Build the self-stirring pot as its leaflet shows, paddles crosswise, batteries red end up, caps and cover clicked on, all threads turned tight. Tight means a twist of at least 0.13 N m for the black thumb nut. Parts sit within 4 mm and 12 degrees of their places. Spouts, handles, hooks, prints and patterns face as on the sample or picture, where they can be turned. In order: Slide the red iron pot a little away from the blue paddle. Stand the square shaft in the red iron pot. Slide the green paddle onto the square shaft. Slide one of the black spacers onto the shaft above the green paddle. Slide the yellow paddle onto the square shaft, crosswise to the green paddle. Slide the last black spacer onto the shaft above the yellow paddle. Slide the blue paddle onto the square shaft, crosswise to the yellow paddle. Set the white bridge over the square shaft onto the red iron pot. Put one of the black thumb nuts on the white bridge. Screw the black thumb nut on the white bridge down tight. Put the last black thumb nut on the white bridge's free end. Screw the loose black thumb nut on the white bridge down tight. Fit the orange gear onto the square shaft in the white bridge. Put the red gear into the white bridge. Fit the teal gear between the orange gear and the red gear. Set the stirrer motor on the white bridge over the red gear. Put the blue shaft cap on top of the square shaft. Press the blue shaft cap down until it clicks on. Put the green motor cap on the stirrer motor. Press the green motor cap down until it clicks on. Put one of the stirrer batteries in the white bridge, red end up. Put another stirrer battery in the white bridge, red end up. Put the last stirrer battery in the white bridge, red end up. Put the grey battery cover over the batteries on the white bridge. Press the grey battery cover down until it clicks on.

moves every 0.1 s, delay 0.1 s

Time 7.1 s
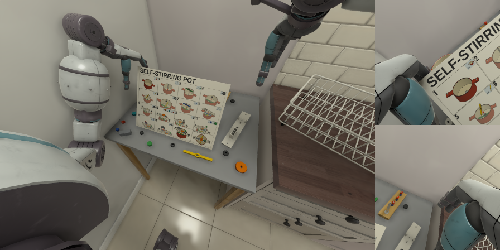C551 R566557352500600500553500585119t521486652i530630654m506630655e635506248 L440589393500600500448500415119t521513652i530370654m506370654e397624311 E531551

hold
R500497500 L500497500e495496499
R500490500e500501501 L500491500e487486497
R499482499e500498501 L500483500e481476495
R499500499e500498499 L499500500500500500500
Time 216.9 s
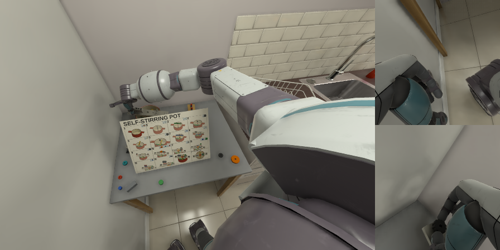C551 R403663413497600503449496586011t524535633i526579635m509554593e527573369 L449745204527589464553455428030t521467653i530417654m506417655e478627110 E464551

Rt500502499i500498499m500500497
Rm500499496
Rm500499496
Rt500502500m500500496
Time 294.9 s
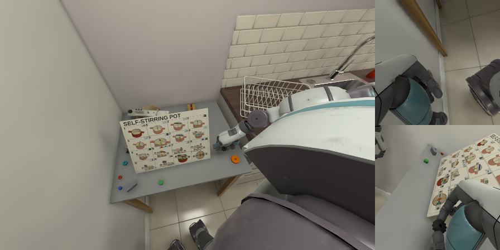C551 R551662338498600500400498497008t524537632i527577635m509553582e656536305 L449745204527589464553455428030t521467653i530417654m506417655e478627110 E464551

R499471507500518500500
R499475511500518501500m500501498
R499480514499519501500
R499483518500519500500
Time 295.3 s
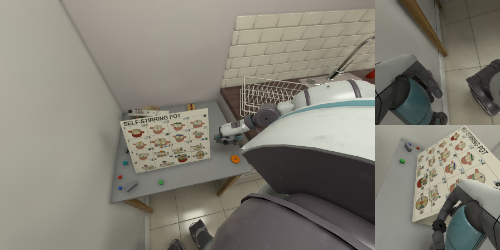C551 R551650340498600501403498523009t524537632i527577635m509555580e660530296 L449745205527589464553455428030t521467653i530417654m506417655e478627111 E464551

R499486521500519500500
R499489522500519500500
R499492523500519500500
R499494523500518500500e503525492
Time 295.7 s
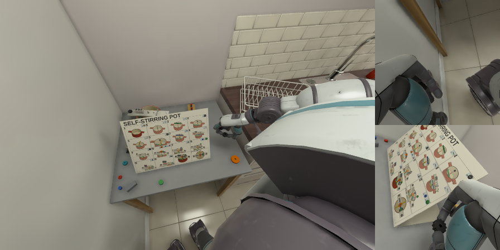C551 R551644349498600501413498548009t524537632i527577635m509555579e662533290 L449745205527589464553455428030t521467653i530417654m506417655e478627111 E464551

R499496524500518500500
R498497524501519500500
R498497524501519500500
R499499524501519500500
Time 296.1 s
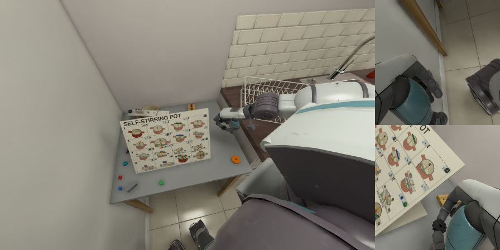C551 R551642358498600501428498570009t524537632i527577635m509555579e663542289 L449744204527589464553455428030t521467653i530417654m506417655e478627110 E464551

R499500525500518500500
R499500526500518499500
R498500527500518499500e493512521
R498500528501519500500
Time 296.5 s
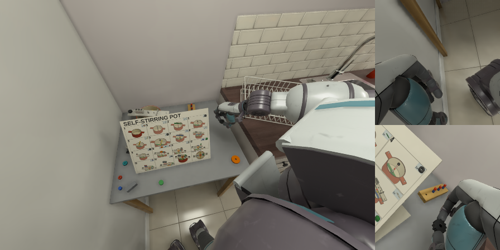C551 R550642368499600501449498586009t524537632i527577635m509555579e661548295 L449744204527589464553455428030t521467653i530417654m506417655e478627110 E464551

R498499529501519500500
R496501530500519499500e483494538
R491501532500518499500e478491545
R480502533500516499500
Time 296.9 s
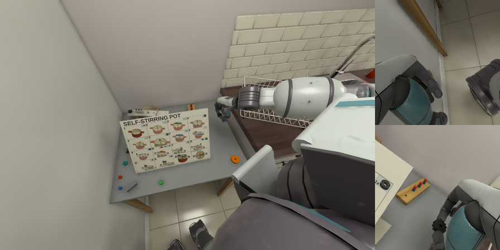C551 R549641381499600502475498597009t524537632i527577635m509555579e655550306 L449745204527589464553455428030t521467653i530417654m506417655e478627110 E464551

R469499534501514499500
R459502529500509499500
R451501523500504499500
R446500516
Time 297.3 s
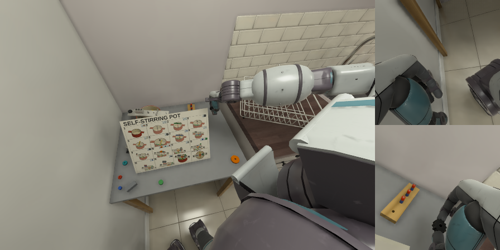C551 R538642395499600502494498600009t524537632i527577635m509555579e642546329 L449745204527589463553455428030t521467653i530417654m506417655e478627110 E464551

R444500510
R444500507
R443500506e447493541
R444500506e445492537
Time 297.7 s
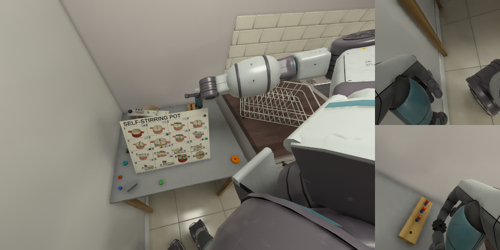C551 R515642400500600502495498600009t524537632i527577635m509555579e621544349 L449745205527589463553455428030t521467653i530417654m506417655e478627111 E464551

R444500507e445494533
R443498507e445496528
R444502506e445499525
R445503507e445500522
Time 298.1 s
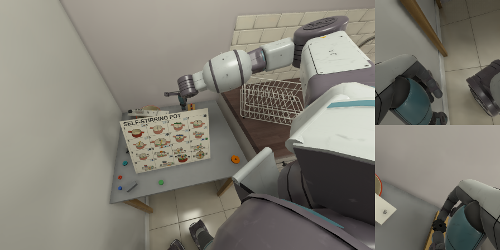C551 R492642403500600502495498600009t524537632i527577635m509555579e599541363 L449745204527589463553455428030t521467653i530417654m506417655e478627110 E464551

R446509506e444503519
R454518505e451509514
R469527504e463513509
R485533502e477516505
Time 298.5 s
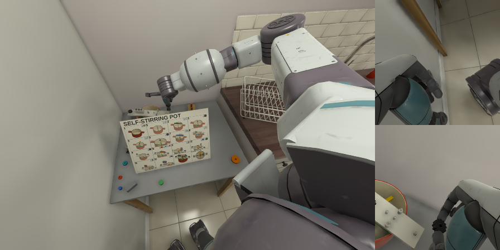C551 R470645406501600502495498600009t524537632i527577635m509555579e576542371 L449744204527589464553455428030t521467653i530417654m506417655e478627110 E464551

R496528500e489515502
R501516500e497508500
R502508500
hold
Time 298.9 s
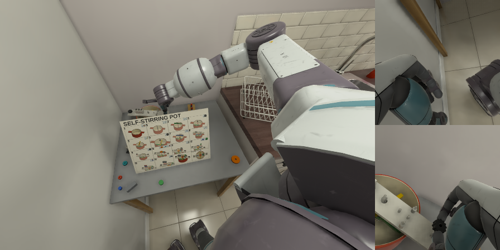C551 R466656406500600502495498600009t524537632i527577635m509555579e569547373 L449744204527589464553455428030t521467653i530417654m506417655e478627110 E464551

hold
hold
hold
hold
R501500500
